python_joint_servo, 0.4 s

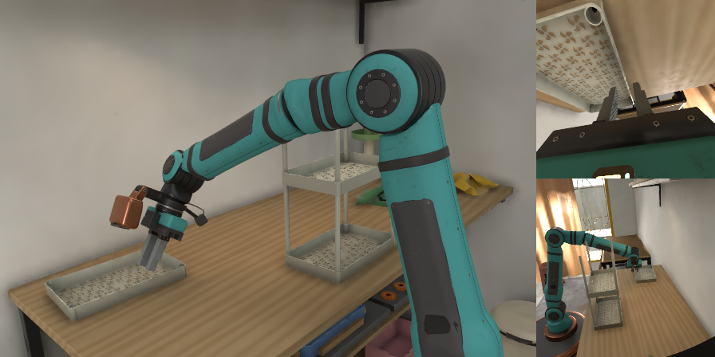R joints 7 10 106 36 64 -98, 747 31 71, 14 51 -85, -96 27 0, 27. Base. Camera -16 685 518, 53 -81 -26, -84 -54 -4
arm.servo_j([0.127, 0.167, 1.849, 0.622, 1.124, -1.703])
arm.gripper.move(0.027)
base.move(0.000, 0.000, 0.000)

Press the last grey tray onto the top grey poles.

arm.servo_j([0.068, 0.202, 1.885, 0.647, 1.031, -1.704])
